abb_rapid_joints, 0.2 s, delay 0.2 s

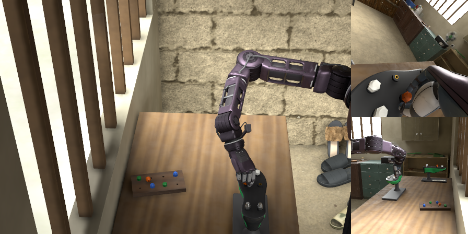R joints 101 53 -113 96 127 -52 -59, 478 -150 167, -1 0 -100, 8 100 0, 13, tips 13 22 104, 12 57 105, 6 36 62, -8 33 55, -18 33 50. Torso joints 673. Base. Camera 1427 904 1451, -44 -68 -59, -83 56 -3
MoveAbsJ [100.7,52.8,-112.9,96.4,127.0,-51.8,-58.5], vmax, fine, tool0;
g_MoveTo 12.6;
Set_thumb [12.7,21.5,104.1];
Set_index [12.3,57.4,105.4];
Set_middle [5.7,36.0,61.7];
Set_ring [-8.2,33.5,55.2];
Set_little [-18.0,32.8,49.6];
Set_torso [672.6];
Set_base [0.0,0.0,0.0];

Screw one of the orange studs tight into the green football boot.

MoveAbsJ [95.8,41.9,-108.3,79.1,135.3,-78.3,-96.2], vmax, fine, tool0;
Set_thumb [12.5,21.4,104.1];
Set_index [12.2,57.3,105.4];
Set_middle [5.6,36.1,61.9];
Set_ring [-8.2,34.0,54.6];
Set_little [-17.9,32.8,49.7];
Set_torso [675.1];
Set_base [0.1,0.1,0.0];
